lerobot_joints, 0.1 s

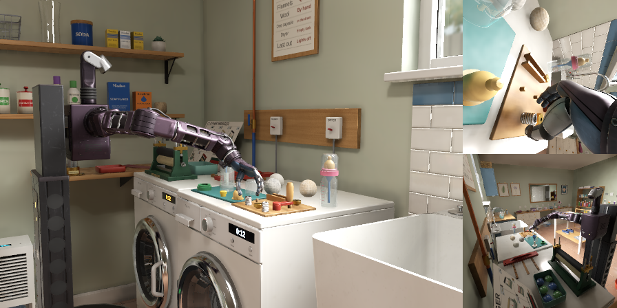R joints 107 83 -124 80 47 -56 37, 424 -636 898, -25 -44 -86, 87 -50 0, 44, tips 13 11 104, 17 67 105, 3 68 105, -10 69 103, -23 70 92. Torso joints 617. Base. Camera -333 -1822 1157, 50 86 -9, 86 -50 0
{"j1.pos": 107.2, "j2.pos": 83.3, "j3.pos": -124.2, "j4.pos": 79.6, "j5.pos": 46.5, "j6.pos": -56.2, "j7.pos": 36.6, "grip.pos": 54, "thumb_x.pos": 12.7, "thumb_y.pos": 10.9, "thumb_z.pos": 104.2, "index_x.pos": 17.2, "index_y.pos": 67.2, "index_z.pos": 105.1, "middle_x.pos": 3.2, "middle_y.pos": 67.5, "middle_z.pos": 105.3, "ring_x.pos": -10.4, "ring_y.pos": 69.1, "ring_z.pos": 102.5, "little_x.pos": -23.2, "little_y.pos": 70.1, "little_z.pos": 91.9, "t1.pos": 617.2, "forward.pos": 0.0, "left.pos": 0.0, "turn_left.pos": 0.0}

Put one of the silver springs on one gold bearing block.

{"j1.pos": 105.1, "j2.pos": 83.2, "j3.pos": -124.9, "j4.pos": 78.2, "j5.pos": 46.2, "j6.pos": -53.3, "j7.pos": 37.8, "grip.pos": 51, "thumb_x.pos": 12.7, "thumb_y.pos": 15.9, "thumb_z.pos": 104.2, "index_x.pos": 17.2, "index_y.pos": 65.2, "index_z.pos": 105.1, "middle_x.pos": 3.3, "middle_y.pos": 65.5, "middle_z.pos": 105.3, "ring_x.pos": -10.4, "ring_y.pos": 65.9, "ring_z.pos": 102.5, "little_x.pos": -23.1, "little_y.pos": 67.4, "little_z.pos": 92.0, "t1.pos": 617.2, "forward.pos": 0.0, "left.pos": 0.0, "turn_left.pos": 0.0}
